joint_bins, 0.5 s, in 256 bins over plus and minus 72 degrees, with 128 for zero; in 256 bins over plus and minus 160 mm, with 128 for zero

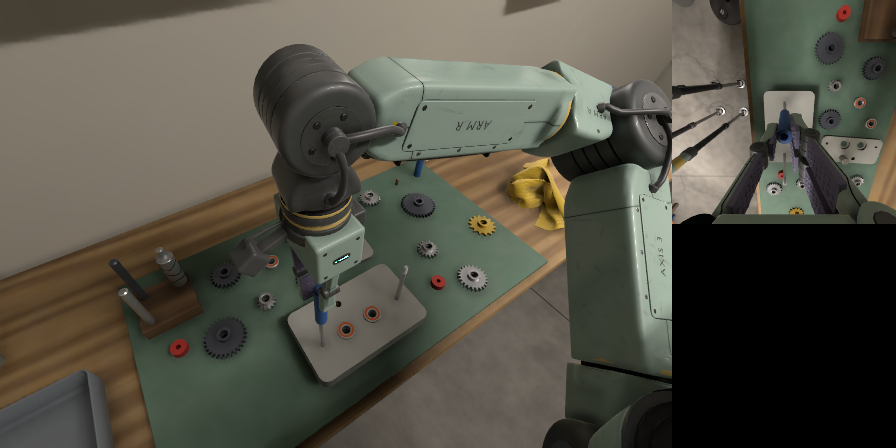R joints 48 115 -60 117 -53 102 -9, 550 125 1055, 0 0 -100, 100 -2 0, 15. Torso joints 619. Base. Camera 369 227 1421, 54 -37 -75, -55 -83 1

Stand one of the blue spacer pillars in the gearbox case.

128 125 124 133 124 124 129 17 128 128 128 128
